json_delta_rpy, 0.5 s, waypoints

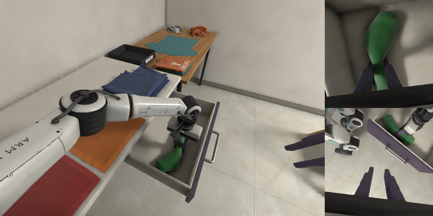R 294 -342 963, 16 30 -94, 99 0 17, 31. L 446 -80 716, -5 4 -100, 45 89 2, 28. Base. Head 0 46. Camera 151 0 1284, 70 0 -72, 0 -100 0

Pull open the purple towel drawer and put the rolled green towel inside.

{"right": {"position": {"x": 0.2, "y": 0.2, "z": -0.2}}, "left": {"position": {"x": -14.5, "y": -30.1, "z": -3.1}, "rotation": {"roll": -16.1, "pitch": 7.4, "yaw": -1.1}}, "base": {"forward": 0.0, "left": -0.1, "turn_left": 0.0}, "head": {"pan": 0.0, "tilt": -0.1}}
